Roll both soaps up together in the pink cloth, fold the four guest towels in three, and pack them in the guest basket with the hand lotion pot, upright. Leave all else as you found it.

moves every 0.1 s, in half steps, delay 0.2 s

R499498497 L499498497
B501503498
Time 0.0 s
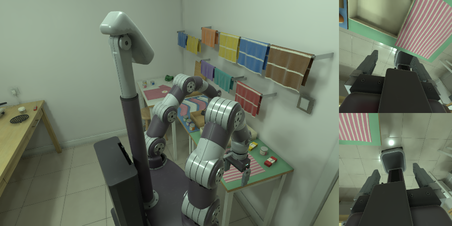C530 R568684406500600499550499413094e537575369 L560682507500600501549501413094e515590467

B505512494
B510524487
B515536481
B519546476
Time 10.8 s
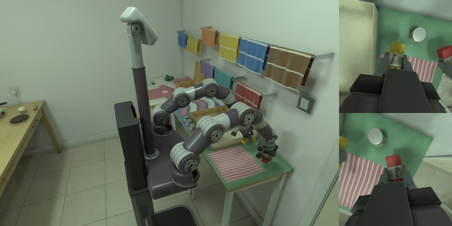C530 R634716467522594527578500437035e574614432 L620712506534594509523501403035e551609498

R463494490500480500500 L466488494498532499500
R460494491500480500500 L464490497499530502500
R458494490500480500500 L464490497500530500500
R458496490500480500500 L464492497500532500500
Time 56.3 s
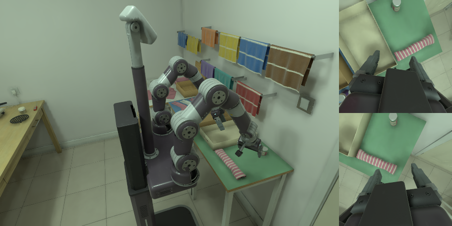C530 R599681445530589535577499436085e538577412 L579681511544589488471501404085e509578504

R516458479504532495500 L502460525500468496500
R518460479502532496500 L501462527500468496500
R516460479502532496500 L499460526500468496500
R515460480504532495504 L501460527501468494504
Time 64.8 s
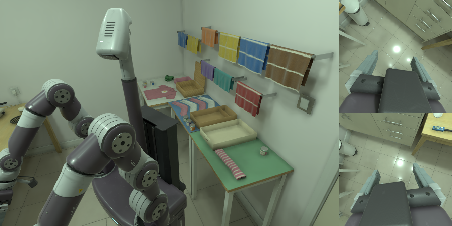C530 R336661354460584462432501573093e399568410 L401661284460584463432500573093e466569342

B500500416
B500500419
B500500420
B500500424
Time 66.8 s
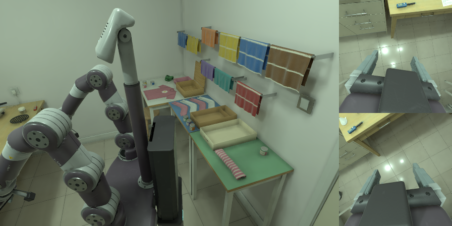C530 R340661451445584502504501600093e426568447 L336660356445584503504500600093e422569352

B501500495
B502500489
B502500483
B503499477
B504499471
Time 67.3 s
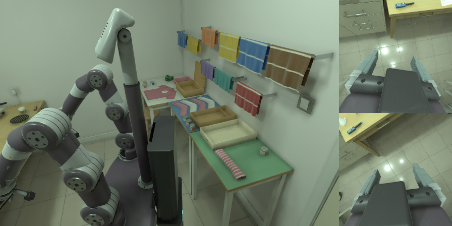C530 R341661453445584503506501600093e426568447 L335660357445584504506500600093e421569352

B505499465
B506500460
B507499454
B507499449
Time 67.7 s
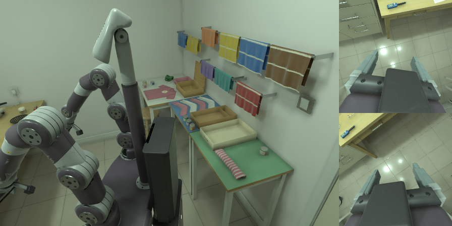C530 R345661464446584508516501599093e430568450 L330660370446584509516500599093e413569357

B507499444
B508499439
B509498435
B510498431
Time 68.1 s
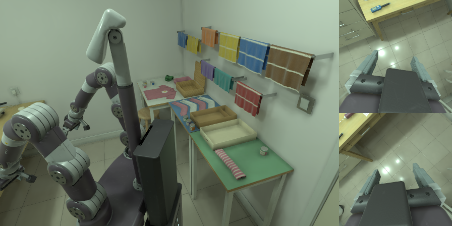C530 R353661481448584516531501595093e436568454 L324661390448584517531500595093e404569365

B510498428
B511498424
B511498421
B511498419
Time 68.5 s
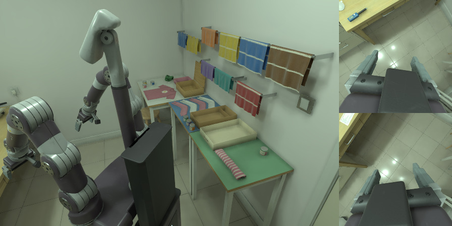C530 R366661499451584526547501588093e442568457 L321661415452584526547500588093e397569374

B511498417
B512498415
B512498413
B512498413
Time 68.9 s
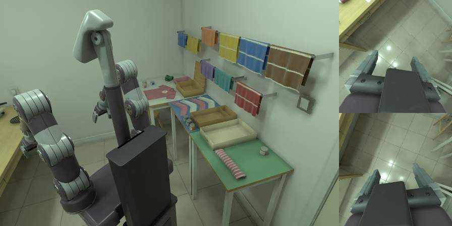C530 R388661518459584536567501574093e451568460 L324661447460584537567500574093e388569390

B512498412
B512498413
B512498414
B512498415
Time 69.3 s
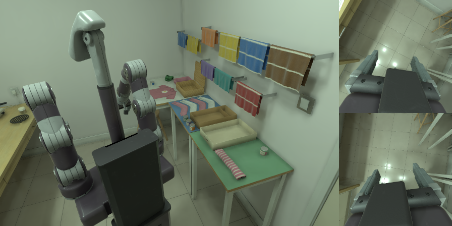C530 R420661534471584547586501552093e465568460 L338661485472584547586500552093e383569414

B512498416
B512498417
B511498420
B511498423
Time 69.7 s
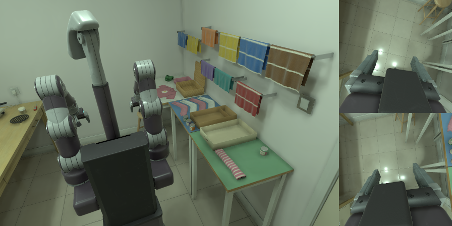C530 R450661540484584552596501529093e475568457 L359661512485584552596500529093e384569433

B510498426
B510498429
B509498433
B509499437
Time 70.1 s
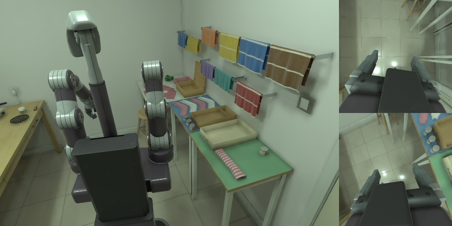C530 R478661538496584555600501506093e484568452 L383661532497584554600500506093e389569448

B508499442
B508499447
B507499451
B506499457
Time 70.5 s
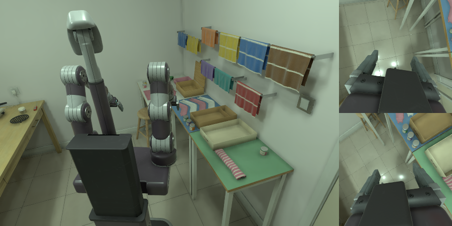C530 R497661533505584555600501490093e488568448 L402661543506584554600500490093e394569458

B505499463
B504499468
B504500474
B503500480
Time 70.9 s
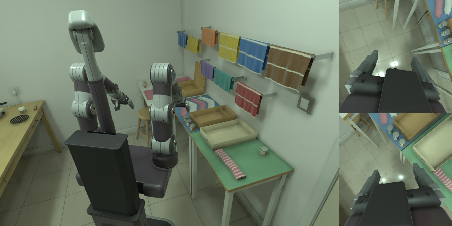C530 R514661526513584553597501476093e492568443 L421661550513584553597500476093e401569467

B502500486
B501500492
hold
hold
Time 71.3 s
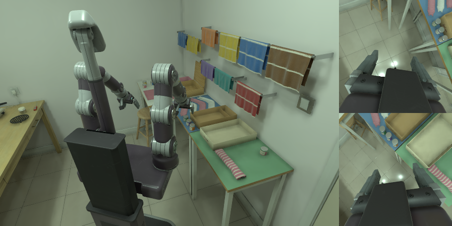C530 R519661523516584553596501471093e493568441 L428661551516584552596500471093e403569469

hold
B501501498
B505503492
B511506482
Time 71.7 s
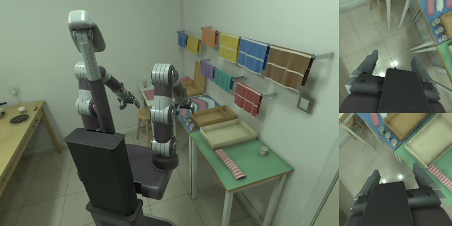C530 R520661523516584553595501470093e493568441 L428660552517584552595500470093e403569470

B517509472
B523512463
B529515454
B534517445
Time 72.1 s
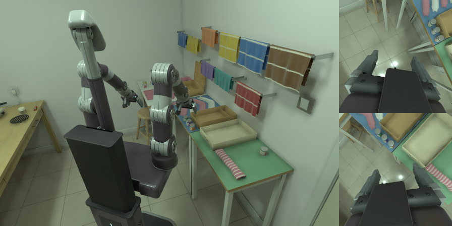C530 R524660523519583552593501464093e493568443 L435660557520584551593500464093e404569476

B538519438
B543520431
B546522426
B549523422
